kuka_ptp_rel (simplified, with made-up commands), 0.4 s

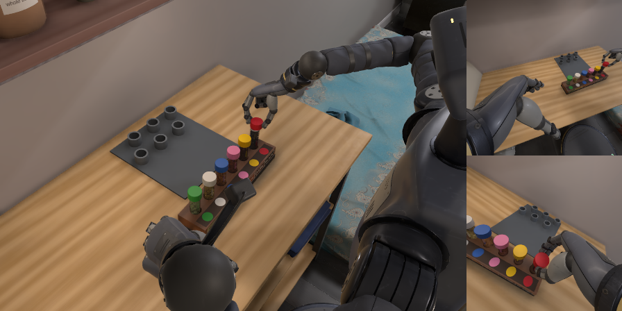R joints 62 76 -71 122 62 -49 56, 495 -259 145, -1 30 -95, 100 4 0, 29, tips 15 24 124, 24 68 126, 7 68 125, -10 42 56, -22 42 51. L joints 2 73 44 133 109 -92 50, 333 285 363, -12 -50 -86, -99 10 8, 96, tips 15 12 123, 21 -106 124, 4 -106 125, -13 -107 122, -28 -104 102. Torso joints 691. Base. Camera 144 569 907, 32 -63 -71, -87 -50 5

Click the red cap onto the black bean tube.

R: PTP_REL {A1 -0.15, A2 -1.02, A3 -0.23, A4 -0.70, A5 -0.65, A6 -0.76, A7 0.08}
R: GRIP(14.6)
L: PTP_REL {A1 0.01, A2 -0.03, A3 0.06, A4 0.04, A5 0.03, A6 -0.05, A7 0.03}
